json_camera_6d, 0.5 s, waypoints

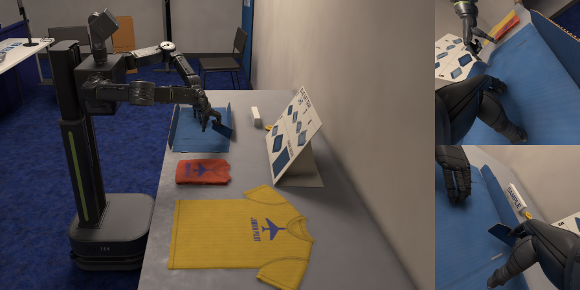R -24 -82 1774, 0 89 46, 81 -27 52, 57, tips 12 -11 103, 13 82 105, 5 37 63, -8 34 56, -18 33 50. L -99 -133 1973, 1 90 44, -42 -40 82, 81, tips 13 8 103, 18 -90 104, 3 -90 105, -10 -90 103, -24 -88 86. Base. Camera 808, 1 -89 -46
{"right": {"position": [-0.024, -0.082, 1.774], "rotation": [-0.585, -0.371, 0.721, 0.811, -0.266, 0.522], "gripper": 0.057, "thumb": [0.012, -0.011, 0.103], "index": [0.013, 0.082, 0.105], "middle": [0.005, 0.037, 0.063], "ring": [-0.008, 0.034, 0.056], "little": [-0.018, 0.033, 0.050]}, "left": {"position": [-0.099, -0.133, 1.973], "rotation": [-0.908, 0.197, -0.369, -0.418, -0.398, 0.817], "gripper": 0.081, "thumb": [0.013, 0.008, 0.103], "index": [0.018, -0.090, 0.104], "middle": [0.003, -0.090, 0.105], "ring": [-0.010, -0.090, 0.103], "little": [-0.024, -0.088, 0.086]}, "base": [0.000, 0.000, 0.000]}

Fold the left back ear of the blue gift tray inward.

{"right": {"position": [-0.030, -0.061, 1.730], "rotation": [-0.585, -0.379, 0.717, 0.811, -0.264, 0.522], "gripper": 0.061, "thumb": [0.012, -0.011, 0.104], "index": [0.013, 0.089, 0.104], "middle": [0.005, 0.037, 0.063], "ring": [-0.008, 0.034, 0.056], "little": [-0.018, 0.032, 0.050]}, "left": {"position": [-0.099, -0.122, 1.980], "rotation": [-0.905, 0.193, -0.379, -0.426, -0.419, 0.802], "gripper": 0.081, "thumb": [0.019, 0.007, 0.103], "index": [0.018, -0.090, 0.104], "middle": [0.001, -0.088, 0.107], "ring": [-0.010, -0.090, 0.103], "little": [-0.024, -0.088, 0.086]}, "base": [0.000, 0.000, 0.000]}
